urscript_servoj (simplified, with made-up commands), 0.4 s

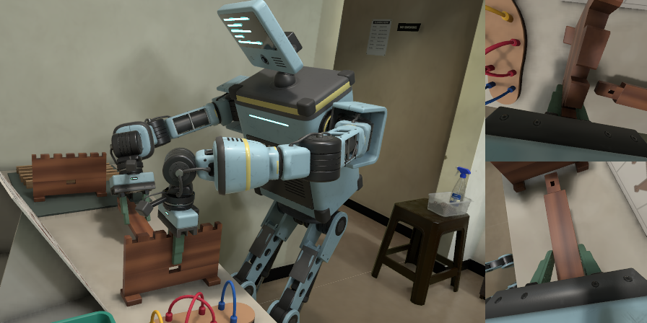R joints 92 22 -66 78 80 -74 -28, 597 -38 71, 9 47 -88, 97 -23 -2, 46. L joints 115 24 -97 61 93 -84 25, 639 201 84, 0 0 -100, -21 -98 0, 15. Torso joints 419. Base. Camera 1124 865 546, -68 -68 -27, -72 68 10
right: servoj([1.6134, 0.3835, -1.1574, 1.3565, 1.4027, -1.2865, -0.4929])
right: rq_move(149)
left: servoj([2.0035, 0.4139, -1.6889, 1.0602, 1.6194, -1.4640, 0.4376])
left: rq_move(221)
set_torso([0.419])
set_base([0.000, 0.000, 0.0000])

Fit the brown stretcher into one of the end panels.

right: servoj([1.5985, 0.3104, -1.1552, 1.3198, 1.3718, -1.2286, -0.5005])
right: rq_move(171)
left: servoj([2.0020, 0.4134, -1.6903, 1.0616, 1.6181, -1.4631, 0.4397])
left: rq_move(255)
set_torso([0.420])
